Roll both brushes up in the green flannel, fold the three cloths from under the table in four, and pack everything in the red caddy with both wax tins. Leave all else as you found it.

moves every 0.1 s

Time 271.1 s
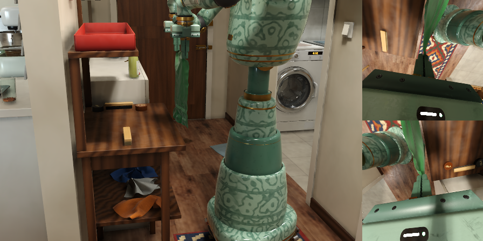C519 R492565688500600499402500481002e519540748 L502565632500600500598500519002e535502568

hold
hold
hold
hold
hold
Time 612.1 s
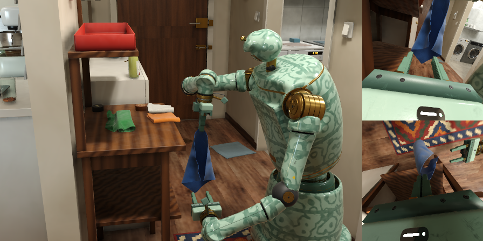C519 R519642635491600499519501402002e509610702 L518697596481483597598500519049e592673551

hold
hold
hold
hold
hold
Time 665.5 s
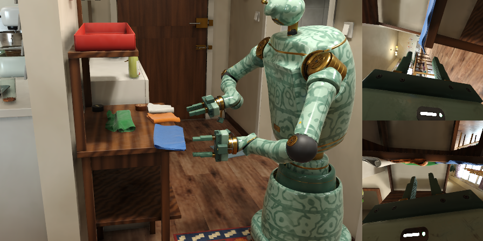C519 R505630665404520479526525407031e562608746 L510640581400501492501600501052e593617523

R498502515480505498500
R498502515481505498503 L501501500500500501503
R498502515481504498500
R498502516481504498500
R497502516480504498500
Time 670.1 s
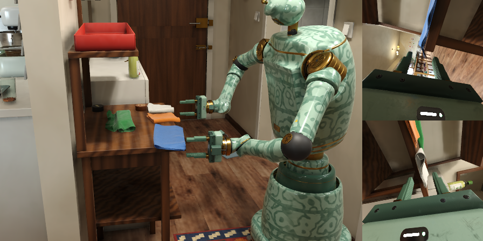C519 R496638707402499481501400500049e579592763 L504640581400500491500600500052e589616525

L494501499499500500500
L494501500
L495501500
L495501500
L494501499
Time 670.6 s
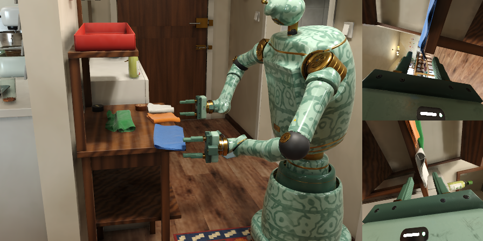C519 R496638707402499481501400500049e579592763 L501640580400500491500600500052e587616525

L494501499
L495501500
L495500500
L494500499
L494501499
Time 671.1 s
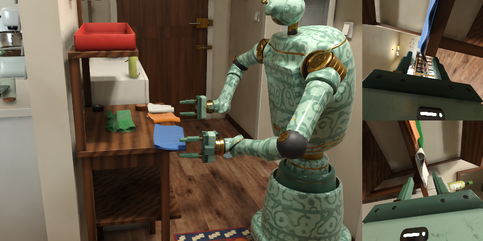C519 R496638707402499481501400500049e579592763 L497640580400500491500600500052e586615526

L495501499
L495501500500500500497
L494501500
L494501500
L495500499
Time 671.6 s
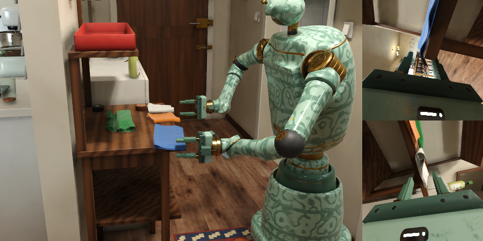C519 R496638707402499481501400500049e579592763 L494641580400500491500600500049e584615527

L495500499
L494501499
L494501500
L495501500
L495501499
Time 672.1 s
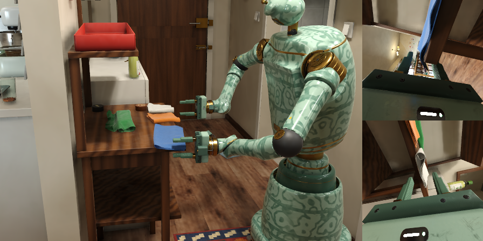C519 R496638707402499481501400500049e579592763 L491640580400500491500600500049e583615528

L495501499
L494501500
L494501500e494495501
L494501500
L495500499
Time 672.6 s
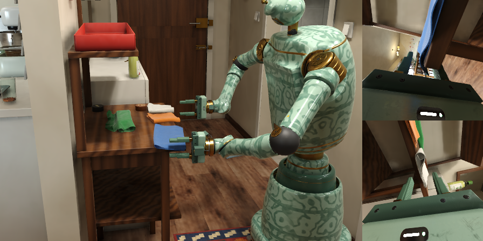C519 R496638707402499481501400500049e579592763 L488640579400500491500600499049e581613529

L495501499
L495501499
L494501500
hold
hold
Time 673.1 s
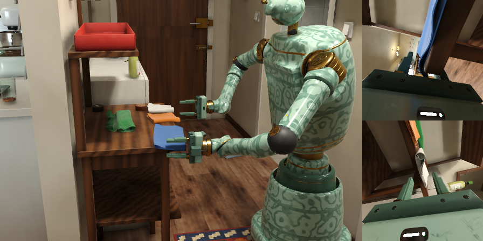C519 R496638707402499481501400500049e579592763 L485641579400500491500600500049e579613530

hold
L500500500500500500475
L500499500500500500460
L500498500501501500460
L501498500501501500483
hold
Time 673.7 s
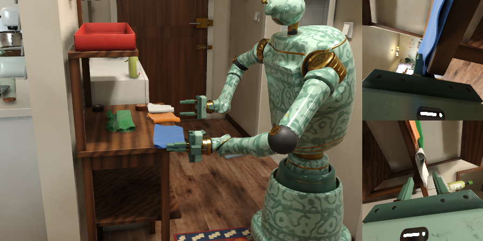C519 R496638707402499481501400500049e579592763 L485640579400500492500600500003e579612529

hold
hold
L500497500496500500500
L500493500493500499500
L500491500491499499500
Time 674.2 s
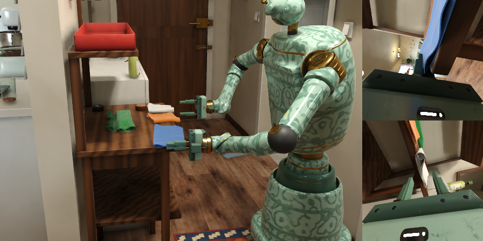C519 R496638707402499481501400500049e579592763 L485637579400501492501600494003e579611529

L501491501491499499500
L500491502490500500500
L500491502489500499500
L500492503488500499500
L500492503488500499500
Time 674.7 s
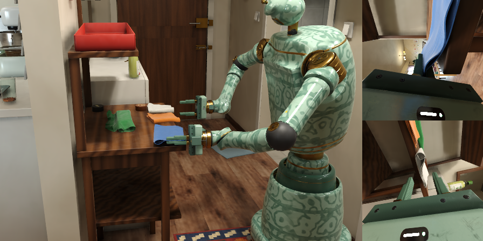C519 R496638707402499481501400500049e579592763 L485633580400501491503597477003e577609528

L500492504487500499500e492491499
L500492505486500499500e491490500
L500493507486500499500
L500493508486500499500
L500493508485500499500
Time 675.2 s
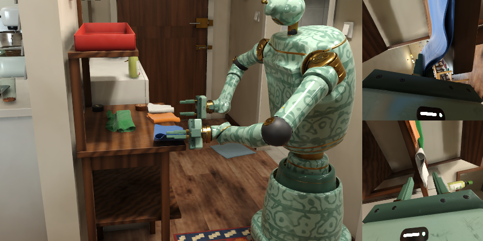C519 R496638707402499481501400500049e579592763 L485629583400500491504589454003e573605528

L499492509484500498500
L499491509484500499500
L500491509484500499500
L500491509484500499500
L499490510483500498500e488488504
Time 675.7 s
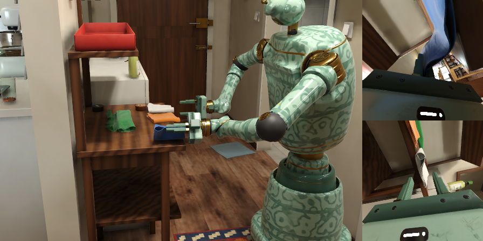C519 R496638707402499481501400500049e579592763 L485624588400500491507569428003e570602530

L499489511483500498500e488487505
L499489512483500498500e489488506
L500489512482500499500
L500489513482500499500
L500490513482500498500
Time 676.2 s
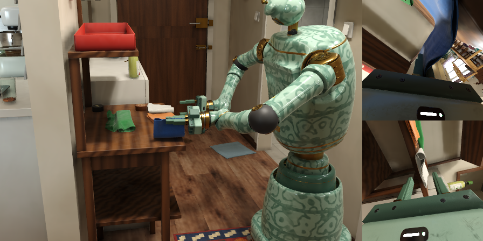C519 R496638707402499481501400500049e579592763 L484617594400500491508543410003e564597534

L499490514482500498500
L499490515482500498500
L499491515482500499500
L499491516481500499500e487487513
L499491517481500498500
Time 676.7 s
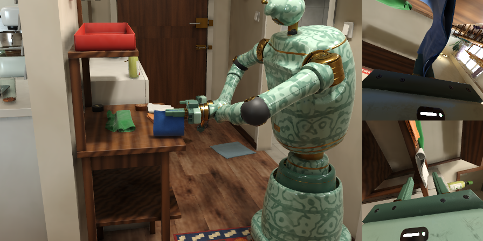C519 R496638707402499481501400500049e579592763 L483613601400500491509514401003e558592540

L499492517482500498500
L499495516482500498500
L499498515482500499500
L499501514482500498500
L500503514482500498500
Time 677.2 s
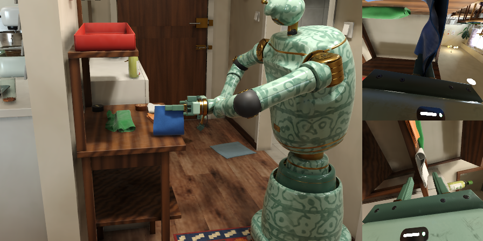C519 R496638707402499481501400500049e579592763 L483610610400500491509480402003e553588548

L500504514482500498500
L500505514482500499500e493491516
L500506513482500498500
L499507512483500498500
L499508512483500498500
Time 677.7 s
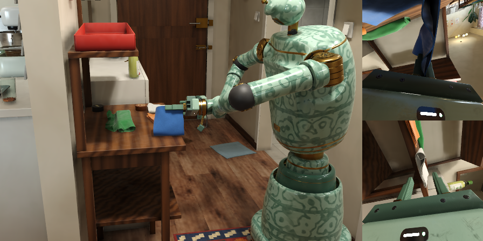C519 R496638707402499481501400500049e579592763 L482613617400500491508447415003e550585556

L500509513483501498500
L500508513483500499500
L500510512484500499500
L500511512485500498500
L500512512485500498500
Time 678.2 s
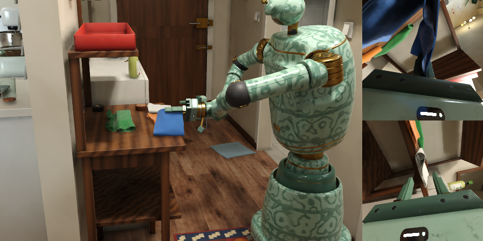C519 R496638707402499481501400500049e579592763 L482618624400500491506425434003e548585564

L500512511485500499500
L500513511486500499500
L500513511487500498500
L500513510487500498500e499498516
L500512509487500499500e499498516
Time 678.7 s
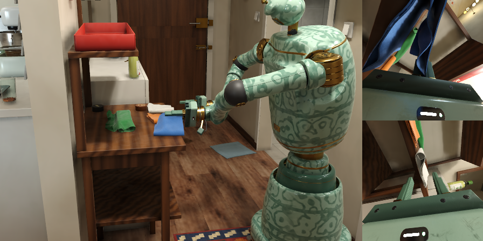C519 R496638707402499481501400500049e579592763 L481623629400500491504412453003e548586573

L500512509488500499500e500500514
L500512509489500498500e502506511
L500511509489500499500e504510507
L500511508490501499500e504512506
L500511507491501499500e504510505
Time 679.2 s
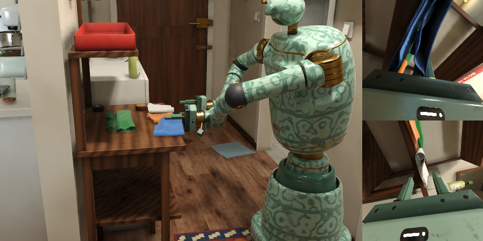C519 R496638707402499481501400500049e579592763 L481629634400500491502404474003e549590579

L500509506492500499500e503508505
L501506504
L500502501498500500500
hold
hold
L501501500
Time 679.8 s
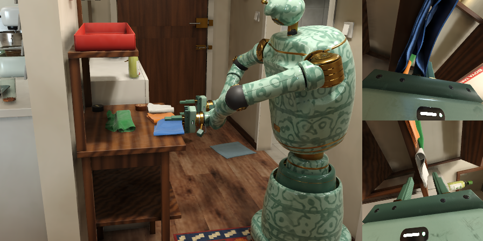C519 R496638707402499481501400500049e579592763 L481631635400500491502402480003e550592581

hold
L501503500498500500500
L502505500496500500500e502504499
L502505501496500500500e503507498
L502505501496500500500e502506498
Le501503499
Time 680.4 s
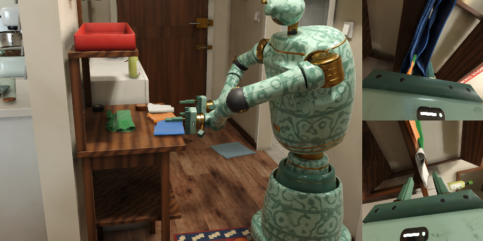C519 R496638707402499481501400500049e579592763 L482633635400500491501401485003e551594581

hold
hold
hold
L500501499502500500510
L500500499504500500500
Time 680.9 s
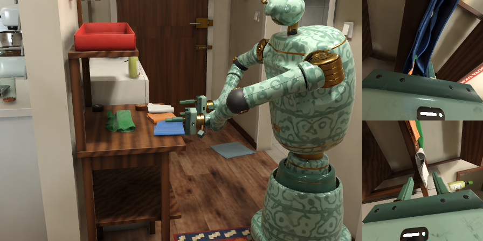C519 R496638707402499481501400500049e579592763 L482633635400500491502401484013e551595581

L501500499506500500500
L501500500507500500500
L500501500507500500500
L500500499507500501500
L501500498508500501500
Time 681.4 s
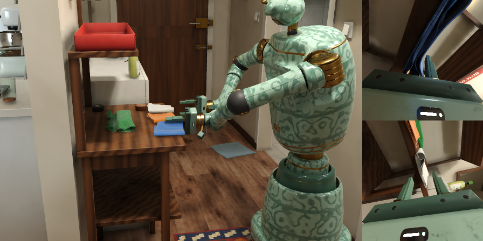C519 R496638707402499481501400500049e579592763 L482633635400500491502404472013e552596579

L501500499509500501503
L500501499509500501500
L500501499509500501500
L501500499510500501500
L501500500511500501500
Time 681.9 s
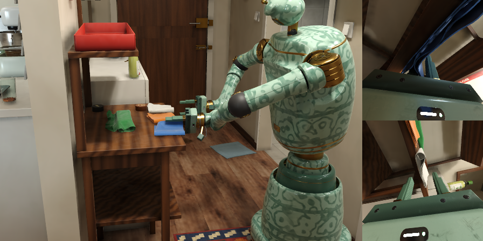C519 R496638707402499481501400500049e579592763 L482633634400501491503410456016e552598578

L500500499511500501500
L500500499510500501504
L500501499511500501500
L501501499511500501500
L501501499511500501500
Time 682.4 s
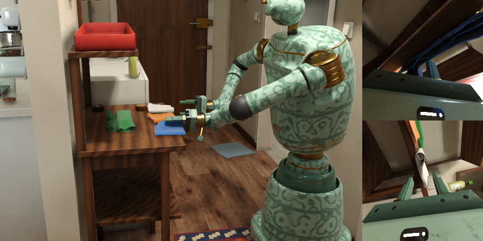C519 R496638707402499481501400500049e579592763 L482632634400501491505421439020e553600576

L501501499511500501500
L500501499512500502500
L500501499512500502503
L501500498512500501500e501501497
L501501498512500501500
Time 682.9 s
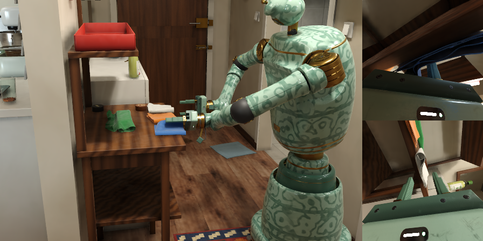C519 R496638707402499481501400500049e579592763 L482632633400501491506436423023e554602575

L501501498512500501500
L501501499512500501503
L501500499511500501500
L501500499511500501500
L500500499512500501500
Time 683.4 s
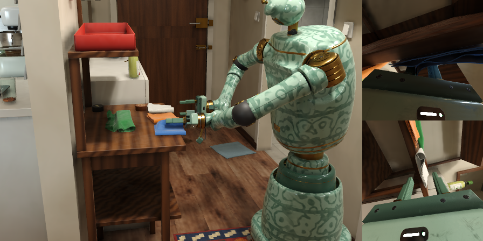C519 R496638707402499481501400500049e579592763 L482632633400501492507454412026e556604573

L500501499512500501500
L501501499511500501500
L501501499510500501503
L501501500510500501500
L500501501510500502500
